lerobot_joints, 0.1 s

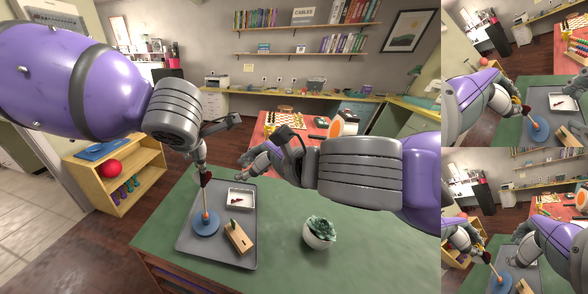R joints 119 49 -84 139 44 -69 126, 466 -5 1075, 19 66 -73, 97 -23 4, 34, tips 15 22 124, 24 71 125, 6 71 125, -10 40 66. L joints -25 142 65 128 -108 80 -61, 485 103 1060, 11 -13 -99, -90 -44 -5, 12, tips 17 -31 124, 24 -58 126, 6 -58 124, -11 -43 56. Torso joints 409. Base. Camera 183 11 1311, 84 11 -53, 13 -99 0
{"right_j1.pos": 119.4, "right_j2.pos": 48.8, "right_j3.pos": -84.1, "right_j4.pos": 138.5, "right_j5.pos": 44.3, "right_j6.pos": -69.2, "right_j7.pos": 125.6, "right_grip.pos": 36, "right_thumb_x.pos": 14.8, "right_thumb_y.pos": 22.0, "right_thumb_z.pos": 124.1, "right_index_x.pos": 23.6, "right_index_y.pos": 71.3, "right_index_z.pos": 125.2, "right_middle_x.pos": 6.1, "right_middle_y.pos": 71.2, "right_middle_z.pos": 125.5, "right_ring_x.pos": -10.0, "right_ring_y.pos": 40.4, "right_ring_z.pos": 65.8, "left_j1.pos": -25.5, "left_j2.pos": 141.8, "left_j3.pos": 65.3, "left_j4.pos": 127.7, "left_j5.pos": -108.5, "left_j6.pos": 80.4, "left_j7.pos": -61.1, "left_grip.pos": 13, "left_thumb_x.pos": 16.7, "left_thumb_y.pos": -30.9, "left_thumb_z.pos": 124.2, "left_index_x.pos": 24.2, "left_index_y.pos": -57.9, "left_index_z.pos": 125.9, "left_middle_x.pos": 6.0, "left_middle_y.pos": -58.0, "left_middle_z.pos": 123.8, "left_ring_x.pos": -10.7, "left_ring_y.pos": -43.0, "left_ring_z.pos": 56.0, "t1.pos": 408.9, "forward.pos": 0.0, "left.pos": 0.0, "turn_left.pos": 0.0}

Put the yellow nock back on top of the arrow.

{"right_j1.pos": 119.4, "right_j2.pos": 48.8, "right_j3.pos": -84.1, "right_j4.pos": 138.5, "right_j5.pos": 44.3, "right_j6.pos": -69.2, "right_j7.pos": 125.6, "right_grip.pos": 36, "right_thumb_x.pos": 14.8, "right_thumb_y.pos": 22.7, "right_thumb_z.pos": 124.1, "right_index_x.pos": 23.4, "right_index_y.pos": 71.3, "right_index_z.pos": 125.0, "right_middle_x.pos": 6.0, "right_middle_y.pos": 70.9, "right_middle_z.pos": 124.9, "right_ring_x.pos": -10.0, "right_ring_y.pos": 40.4, "right_ring_z.pos": 65.9, "left_j1.pos": -25.4, "left_j2.pos": 141.8, "left_j3.pos": 65.2, "left_j4.pos": 127.7, "left_j5.pos": -108.4, "left_j6.pos": 80.4, "left_j7.pos": -61.2, "left_grip.pos": 16, "left_thumb_x.pos": 15.9, "left_thumb_y.pos": -29.4, "left_thumb_z.pos": 124.3, "left_index_x.pos": 24.2, "left_index_y.pos": -59.9, "left_index_z.pos": 125.9, "left_middle_x.pos": 6.0, "left_middle_y.pos": -61.0, "left_middle_z.pos": 124.8, "left_ring_x.pos": -10.7, "left_ring_y.pos": -43.1, "left_ring_z.pos": 56.0, "t1.pos": 408.9, "forward.pos": -0.2, "left.pos": -0.1, "turn_left.pos": 0.0}
